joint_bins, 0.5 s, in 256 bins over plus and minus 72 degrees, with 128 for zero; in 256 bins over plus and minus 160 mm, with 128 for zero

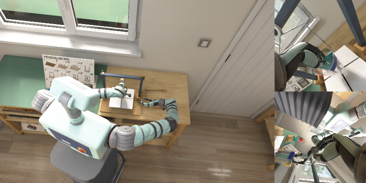R joints 54 51 -83 55 -41 115 -48, 439 -196 258, 25 93 -25, -89 33 33, 22, tips 12 22 104, 20 56 105, 5 57 105. L joints 41 6 -53 83 28 -114 121, 489 2 186, 15 4 -99, -91 -39 -16, 9, tips 12 -28 105, 20 -49 106, 5 -50 106. Torso joints 411. Base. Camera -264 -364 1486, 51 16 -84, 41 -91 7

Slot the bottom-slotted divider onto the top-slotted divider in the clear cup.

128 128 128 128 128 128 128 70 128 128 128 128 128 128 128 128 128 125 128 122 140 124 112 128 26 128 128 128 128 128 128 128 128 128 129 128 128 128
